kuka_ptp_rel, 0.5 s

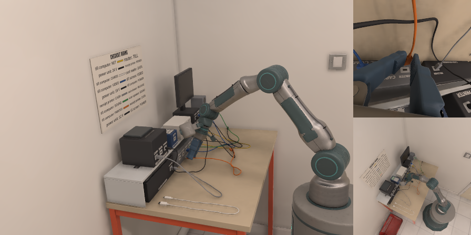R joints 10 32 94 34 44 -36, 677 -19 874, 32 34 -89, -10 94 32, 15. Torso joints 31. Base. Camera -30 1352 1594, 46 -83 -31, -88 -46 -8

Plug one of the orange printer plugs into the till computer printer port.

PTP_REL {A1 -0.02, A2 1.49, A3 -2.47, A4 0.16, A5 1.09, A6 -0.08}
GRIP(8.5)
